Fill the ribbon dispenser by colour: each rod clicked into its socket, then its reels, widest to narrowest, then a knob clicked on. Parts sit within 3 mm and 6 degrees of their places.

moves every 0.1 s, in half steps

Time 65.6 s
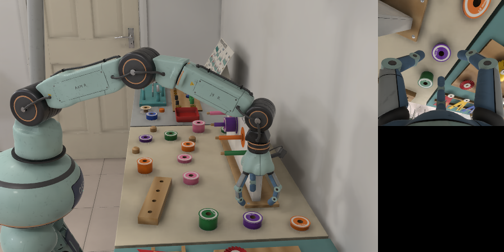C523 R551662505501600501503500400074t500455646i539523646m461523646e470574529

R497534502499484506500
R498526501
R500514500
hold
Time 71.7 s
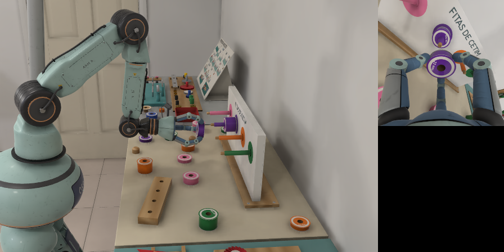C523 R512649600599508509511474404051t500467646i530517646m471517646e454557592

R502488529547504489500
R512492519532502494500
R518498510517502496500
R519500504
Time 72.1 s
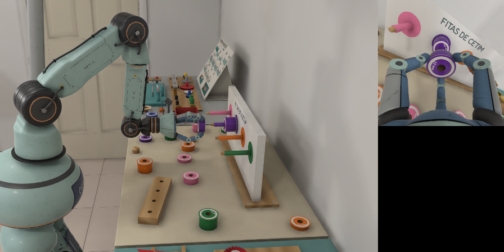C523 R514647605600500508508500400051t500467646i530517646m471517646e453560596

R512500500
hold
R500500500
hold
hold
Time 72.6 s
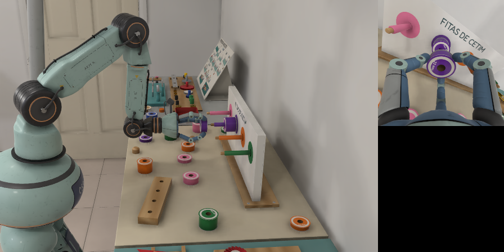C523 R515647605600500508508500400051t500467646i530517646m471517646e454560596

hold
R510500501
R523500502
R530502502
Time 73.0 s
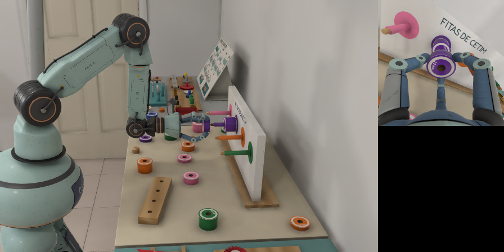C523 R519647606600500507507500400051t500467646i530517646m471517646e454560595

R533500503
R534500502
R539500501
R540500503
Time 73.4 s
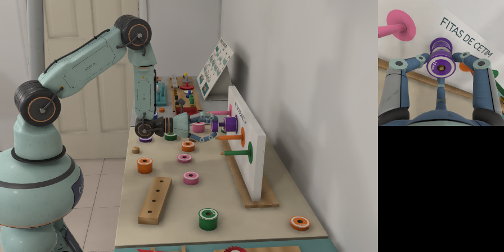C523 R527647606600500507507500400051t500467646i530517646m471517646e456561593

R538500504
R530500502
R520500501
hold
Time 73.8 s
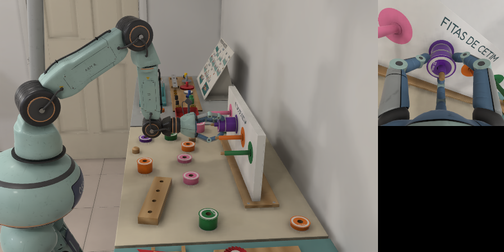C523 R532647607600500508508500400051t500467646i529517646m471517646e458562591

hold
hold
Rt500506498i492496498m507495498
R500500500t500499500i500500501m500500501
Rt500498500i502501500m498501500
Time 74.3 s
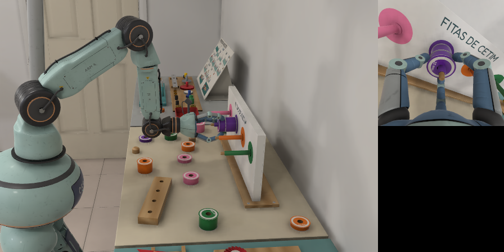C523 R532647607600500508508500400053t500466646i530518647m470517647e458562591

Rt500496500i504502500m497502500
R500500500t500490500i509505499m492505499
R494500499t500490500m492505500
R478500500t500494500i505503500
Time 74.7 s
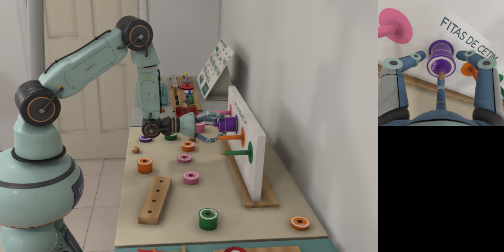C523 R531647606600500508508500400072t500456646i538522646m462522646e458562591

R462500500501498502500
R456500514504494507500m499500500
R453498530505490516500
R443500556511484531500
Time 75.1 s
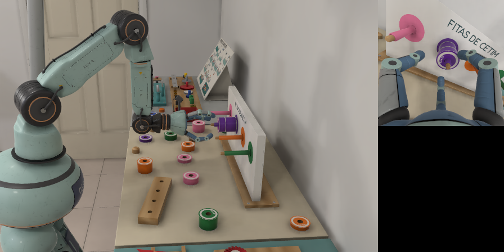C523 R521647611599509513513504401074t500456646i539523647m461522646e454557593

R436504574516478547500
R431508578518476555500
R428512570517478560500
R427518561515480564500
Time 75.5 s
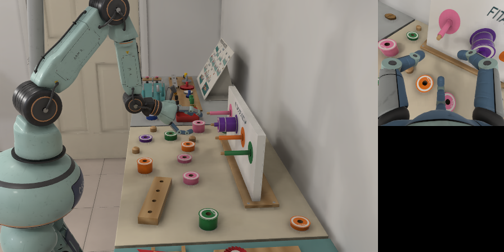C523 R505650628584544532523524406074t500456646i539523647m461522646e439541590

R429522555513484565500
R429524553507488567500
R431524549502490565500
R441520541498494556500
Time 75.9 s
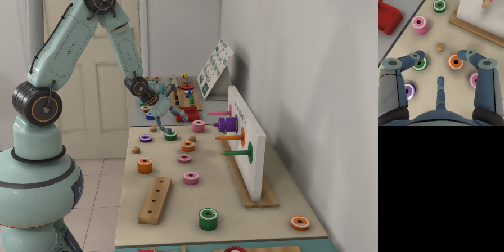C523 R489657639553575540516537409074t500456646i539523647m461522646e430532585

R451516534491496546500
R453514535491496541500
R444514538483496544500
R427514542470496550500
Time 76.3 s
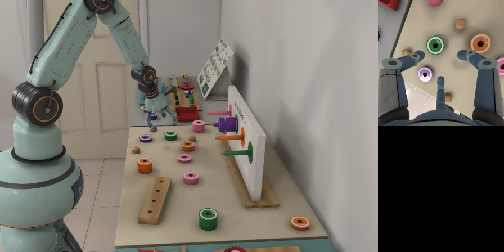C523 R476660645524592531507530405074t500456646i539523647m461522646e428532587

R420508542460494545500
R418504539456492535500
R433510529463494524500
R455518519475496513500
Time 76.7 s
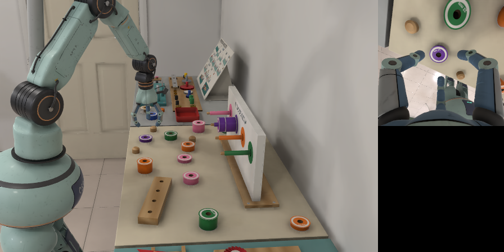C523 R460663652502600504506503400074t500456646i539523647m461522646e427537598

R478522510487496506500
R492522503
R499514498
hold
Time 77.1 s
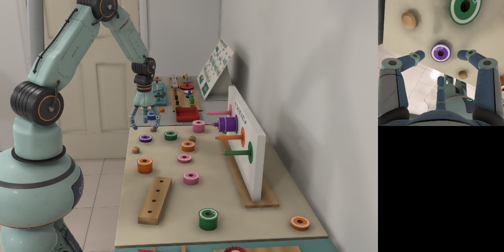C523 R458666652500600500508500400074t500456646i539523647m461522646e428540602

hold
hold
hold
R500518500
R500538500
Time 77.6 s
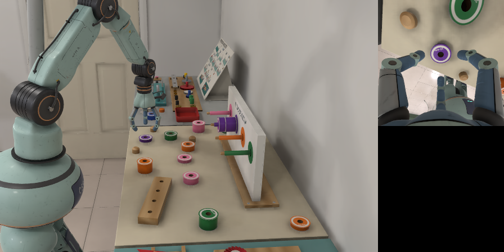C523 R458669652500600500508500400074t500456646i539523647m461522646e428541603

R498554501
R498556501
R500544500
R500530500
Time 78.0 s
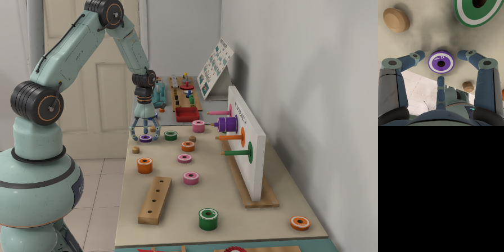C523 R458680653500600500508500400074t500456646i539523647m461522646e431547607

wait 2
R500500500
hold
Rt500505500i496498500m504498500
hold
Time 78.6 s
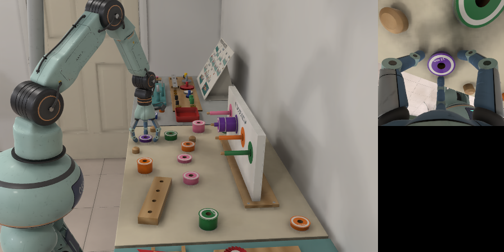C523 R458681653500600500508500400072t500457646i538522647m461522646e432548608

Ri496497500m504498500
Rt500504500i496497500m504498500
Rt500504500i496497500m504498500
Rt500504500i495498500m504498500
